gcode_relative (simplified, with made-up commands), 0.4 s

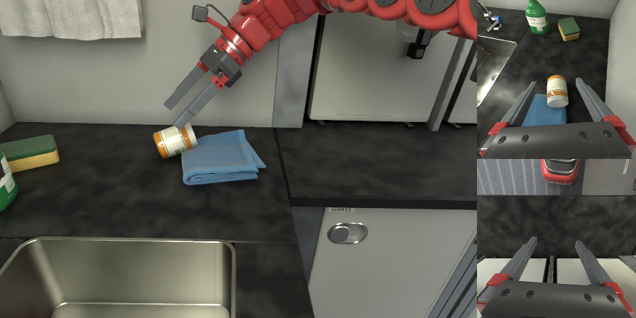R 617 4 177, 0 0 -100, 0 100 0, 80. L 582 565 92, -31 65 -69, 90 43 0, 80. Camera 58 408 324, 85 6 -53, 9 -100 3

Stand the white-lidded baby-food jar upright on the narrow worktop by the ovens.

T2 G91 G1 X-3.0 Y2.4 Z-43.6
